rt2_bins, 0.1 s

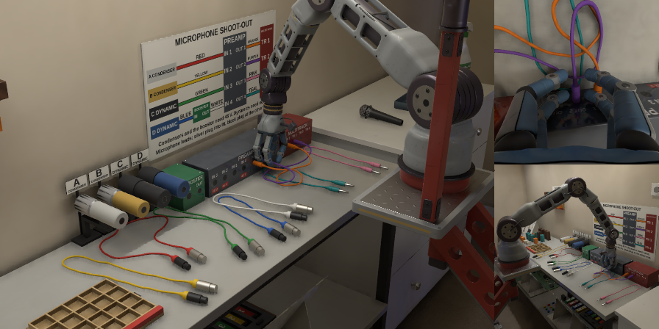R 780 -148 51, -2 11 -99, 3 99 10, 23, tips 19 -20 147, 18 19 147, -18 20 147, -18 -20 146. Base. Camera -308 1359 866, 56 -72 -41, -79 -62 0

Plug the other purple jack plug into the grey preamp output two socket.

0 125 128 128 128 126 128 208 128 128 128 128 128 128 128 128 128 128 128 128 128 128 128
